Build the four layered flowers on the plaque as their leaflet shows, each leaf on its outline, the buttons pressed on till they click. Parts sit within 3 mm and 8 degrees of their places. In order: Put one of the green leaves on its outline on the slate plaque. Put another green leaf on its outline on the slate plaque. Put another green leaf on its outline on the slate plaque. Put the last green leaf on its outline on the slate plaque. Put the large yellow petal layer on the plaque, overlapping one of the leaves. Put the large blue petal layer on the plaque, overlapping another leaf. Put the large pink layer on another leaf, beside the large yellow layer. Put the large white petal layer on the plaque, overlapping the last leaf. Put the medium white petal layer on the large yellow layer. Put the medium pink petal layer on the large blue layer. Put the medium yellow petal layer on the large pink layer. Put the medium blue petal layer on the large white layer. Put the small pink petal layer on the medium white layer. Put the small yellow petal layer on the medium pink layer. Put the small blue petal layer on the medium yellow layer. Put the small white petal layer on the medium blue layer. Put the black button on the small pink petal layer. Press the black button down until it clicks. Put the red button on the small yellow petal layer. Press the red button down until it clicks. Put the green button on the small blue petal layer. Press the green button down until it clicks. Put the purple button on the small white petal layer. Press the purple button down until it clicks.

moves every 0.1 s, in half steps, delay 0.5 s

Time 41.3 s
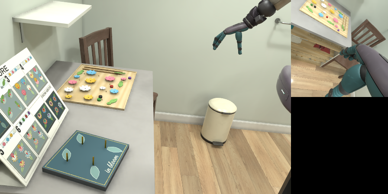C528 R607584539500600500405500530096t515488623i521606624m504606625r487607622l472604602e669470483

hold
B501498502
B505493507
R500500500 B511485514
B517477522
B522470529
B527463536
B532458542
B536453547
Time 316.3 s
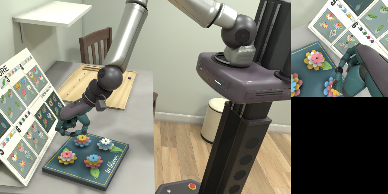C528 R454635408500600500402500481005t518532607i519560608m507545563r490542556l478542551e504515468

hold
R501500502
hold
hold
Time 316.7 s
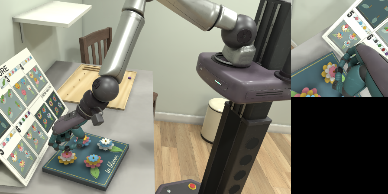C528 R454638401500600500402500478005t518532607i519560608m507545563r490542556l478542551e503519463

hold
hold
hold
R501498504
hold
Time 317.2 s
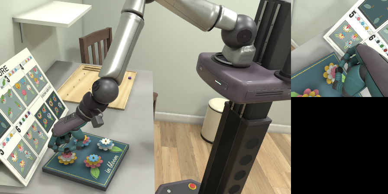C528 R454638401500600500402500478005t518532607i519560608m507545563r490542556l478542551e503520463

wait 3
R501500502
R501504502
R501506502
R501508502
R501510502
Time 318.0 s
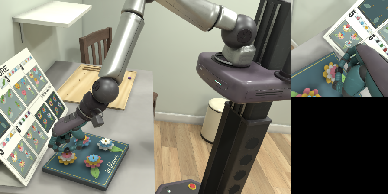C528 R453638401500600500402500478005t518532607i519560608m507545563r490542556l478542551e503520463

R501512502
R501510502t500502499i500497498
Rt500500499i500499500
Rt500497501i500502500
Rt500496500i500503500
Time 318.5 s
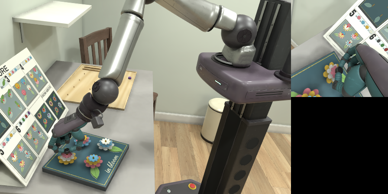C528 R453640401500600500402500478005t518532607i519560608m507545563r490542556l478542551e502521463

hold
Ri500503500m500500501
Rt500501500m500499505r500498503l500499501
Rm500500506r500498506l501498505
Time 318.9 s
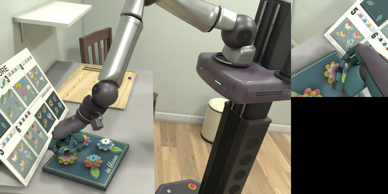C528 R453641401500600500402500478008t518530607i518562609m507545563r490542556l478542551e502522463

Rm500500506r500499505l500498504
Rm500500506r500500503l501498506
Ri499500499m500499505r500500502
Rr500500502l501500504
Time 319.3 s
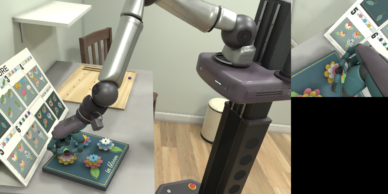C528 R453641401500600500402500478011t518528607i518564608m506544564r490542556l478542551e502522463

Rm500500502r500500502l500500502
Rr500500502
Rr500500502
R503496500r500500502
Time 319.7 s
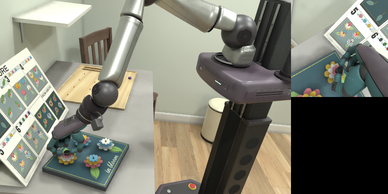C528 R453641401500600500402500478010t518529607i518565608m506544572r490540562l479539557e502522463

R503492500
R501488502
R502484503
R502486503t500505500i501495500
hold
R501494502
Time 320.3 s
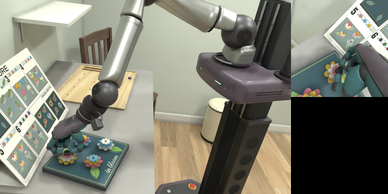C528 R453641401500600500402500478010t518529607i517565608m507544574r490540566l478539559e502522463

Ri500495500
R501500502i500495500
R501502502t500497500i500495500
R501506502t500496500i501495500
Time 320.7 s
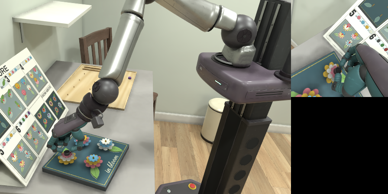C528 R453639401500600500402500478005t518533607i518562608m507544574r490540566l478539559e503520463

R501508502i501495500
R501512502t500501499i500499499
R503514500t500505498i500499498m500500498r500500499l501500499
R504514502t500508497i500497498m500500497r500500497l501501497
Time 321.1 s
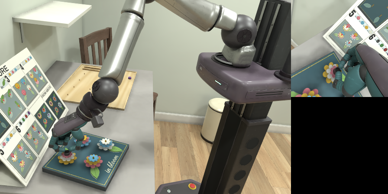C528 R453639401500600500402500478002t518533607i519556608m507544574r490540566l478539559e503520463

hold
R501502502t501505498m500500497r500500497
R498492501m500500497r500500497l501500498
R498488501i500500501m500500497l500500498
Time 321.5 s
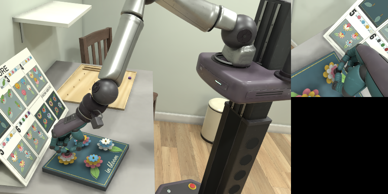C528 R453640401500600500402500478000t517533606i519553606m507544573r490540565l479539559e502521463

R498488501m500500497r500500497l500500498
Rm500500497r500501497l500500498
Rt500507497i500498500m500500497l500501498
Rm500500497r500501497l500501498
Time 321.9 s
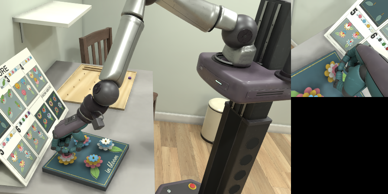C528 R454640401500600500402500478000t517535606i520550605m507544569r490540561l479540556e502521463

Rt500504499i500497499m500500497r500501498l500501498
Rt501504499i501497499m500501498r500501498
R502494503
R502484506t500499500i499504500m500500502r500499502l501500501
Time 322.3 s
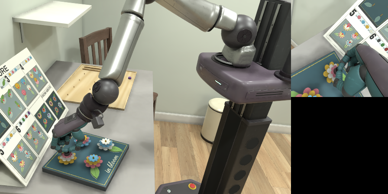C528 R453639401500600500402500478000t518538605i520550606m507544566r490541558l478540553e503520463

R503474518t500493499i498513501m500498507r500499504l501499505
R507470545500502500500t500489501i497518501m499499507r500499508
R512474579t500488501m499500505l500499503
R517480612500504500500t500492502m500501505l500500502e517468582
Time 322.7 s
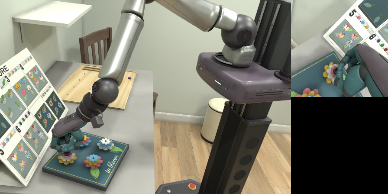C528 R453639401500600500402500478000t518539605i520550606m507545563r490542556l478541551e503520463

R520488633500504500500m500500504r500500502l500500502e520474600
R520492643500506500500r500500502e523480610
R523496646l500500502
R523498646500506500500
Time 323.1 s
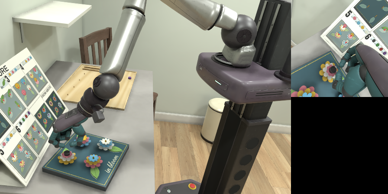C528 R454635408500600500402500479013t517528606i517567608m506543570r490540564l479540556e504515466

R523500646
R523502646500506500500l500499501e545494609
R521504647500506500500e551500610
R521512644499506498500e552510609
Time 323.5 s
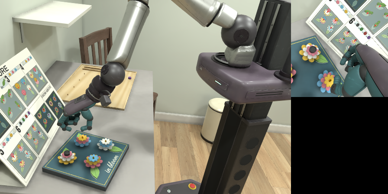C528 R457634427500600500402500481015t518525607i517568608m506543574r490540566l479540558e508511483

R523520643499506498500
R522526642500506500500
R523528643500506500500
R521524644500506500500
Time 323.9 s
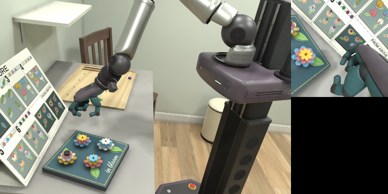C528 R460634450499600500401499484016t518525607i517568608m506543574r490540566l478539560e514510500

R521518644500506500500
R521514644500506500500
R523512643500506500500
R521512644500506500500
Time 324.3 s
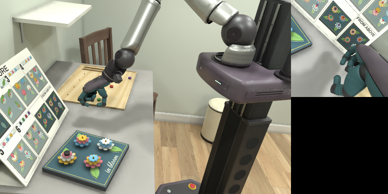C528 R463637472500600500401500487016t518525607i517568608m506543574r490540566l478539560e523513516

R523512643500506500500
R523512646500506500500
R524510645500506500500
R524508645
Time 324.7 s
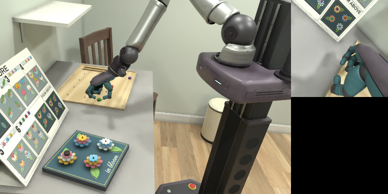C528 R466640497500600500400500490016t518525607i517568608m506543574r490540566l478539560e533515528

R522506639501504502500
R520506626501504502500
R517508605
R512510576500504500500
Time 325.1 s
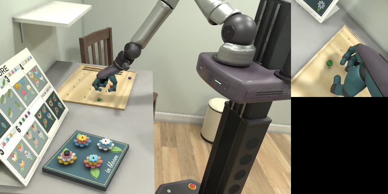C528 R469643520500600500400500494016t518525607i517568608m506543574r490540566l478539560e544518537

R509510548
R505508526
hold
hold
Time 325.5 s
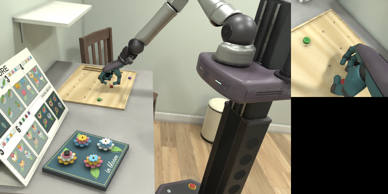C528 R472644539500600500400500495016t518525607i517568608m506543574r490540566l478539560e554523543

hold
hold
hold
hold
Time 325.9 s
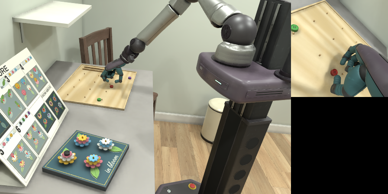C528 R472645544500600500400500496016t518525607i517568608m506543574r490540566l478539560e556525545

R502498496
R501498494
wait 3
R502510499
R500520500
R499530498
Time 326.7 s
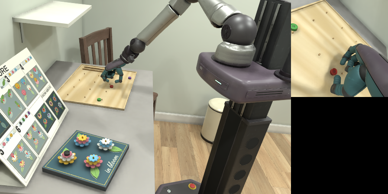C528 R472645544500600500400500496016t518525607i517568608m506543574r490540566l478539560e556525545

R499534498
R500528497
R503520498
R502510499
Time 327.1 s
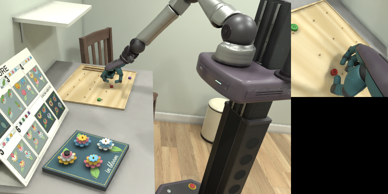C528 R472646544500600500400500496016t518525607i517568608m506543574r490540566l478539560e555526545

hold
hold
Rt500505499i501495500
hold
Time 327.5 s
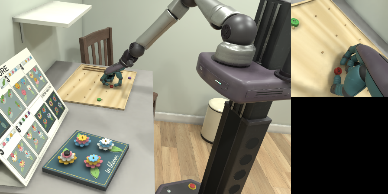C528 R472651544500600500400500496016t518525607i517568608m506543574r490540566l478539560e555531546

Ri500495500
Rt500502500i500495500
Ri500495500
Rt500502500i501495500
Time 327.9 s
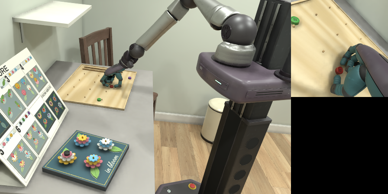C528 R472652544500600500400500496015t518526607i517567608m506543574r490540566l478539560e555532546

Rt500499499i500499499
Rt500502498i500498498m500500499r500500498l501500499
Rt501504498i501496497m500500497r500500497l501501497
hold
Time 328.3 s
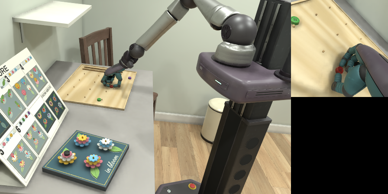C528 R472652544500600500400500496007t518530606i518561608m506543574r490540566l478539560e555532546

Rt500504499i501495498m500500497r500500497l501500497
Rt500504499m500500497r500500497l501500498
R502500499i501494498m500500497l500500498
Rm500500497r500500497l500500498
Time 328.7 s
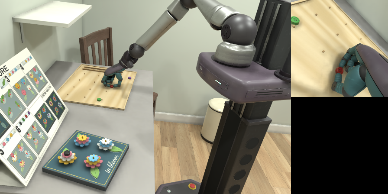C528 R472652544500600500400500496005t518532605i518560607m506543572r490540564l479539558e555531546

hold
Rm500500497r500500497l500501498
hold
Rm500500497r500501498l500501498
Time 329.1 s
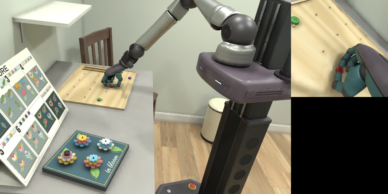C528 R472652544500600500400500496005t518532606i518560607m506543569r490540561l479540555e555532546

hold
R502496499
R502484499t500504498m500501499r499501499l500501499
R501470494
R498456471501498502500
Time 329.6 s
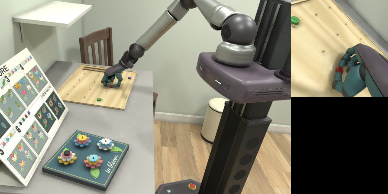C528 R472652544500600500400500496005t518532606i519560608m506543564r491541558l479541552e555532546

R495450441m500501499r500501499
R492456403500496500500
R490466377500494500500
R488478361500494500500e447462463
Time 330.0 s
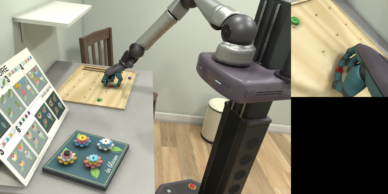C528 R472650543500600500400500496005t518532606i519560608m506544563r490542557l478542551e555530546

R488484351500494500500e441470459
R488484348500494500500e435474454
R488482348502492499500e433474448
R489482350e428474442
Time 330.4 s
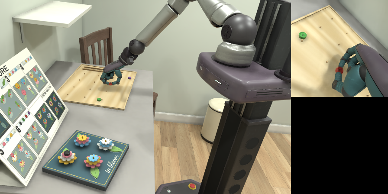C528 R471644532499600500400499495005t518532606i519560608m506545562r490542556l478542551e551522542

R489482350500492500500
R489480350500492500500
R488480348
R488480348500492500500
